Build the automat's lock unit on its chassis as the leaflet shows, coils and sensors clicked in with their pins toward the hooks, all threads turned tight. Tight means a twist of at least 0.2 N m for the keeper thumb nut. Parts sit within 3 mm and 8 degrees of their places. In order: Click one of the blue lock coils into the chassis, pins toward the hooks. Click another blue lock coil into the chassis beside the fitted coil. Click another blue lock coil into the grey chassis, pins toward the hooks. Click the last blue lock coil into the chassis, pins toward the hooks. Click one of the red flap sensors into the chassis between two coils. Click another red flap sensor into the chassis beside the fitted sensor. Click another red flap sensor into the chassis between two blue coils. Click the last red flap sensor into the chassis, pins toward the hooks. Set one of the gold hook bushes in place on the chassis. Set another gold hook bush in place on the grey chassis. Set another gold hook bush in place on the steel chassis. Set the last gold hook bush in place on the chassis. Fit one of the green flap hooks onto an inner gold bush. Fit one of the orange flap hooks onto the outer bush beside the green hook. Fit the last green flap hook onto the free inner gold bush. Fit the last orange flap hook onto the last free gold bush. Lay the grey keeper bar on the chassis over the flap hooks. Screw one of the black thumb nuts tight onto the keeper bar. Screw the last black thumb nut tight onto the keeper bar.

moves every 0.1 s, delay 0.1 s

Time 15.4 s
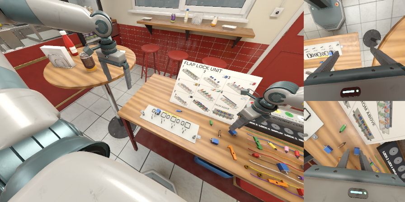C548 R618631317500600500594500533038e655536245 L455589361500600500412500547128e380502326

R502509498500499499500
R500505499
hold
hold
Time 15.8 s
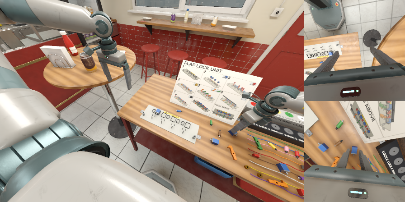C548 R619634316500600500594500534038e656537245 L455589361500600500412500547128e380502326

R500500499
hold
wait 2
R500506498
R500513498500501500500
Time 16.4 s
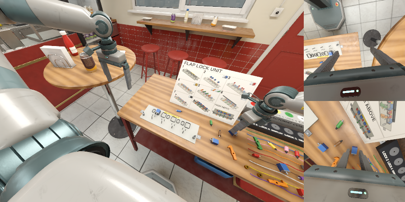C548 R619635316500600500594500534038e656537245 L455589361500600500412500547128e380502326

R500518498
R500517499
R500512499
R500507499
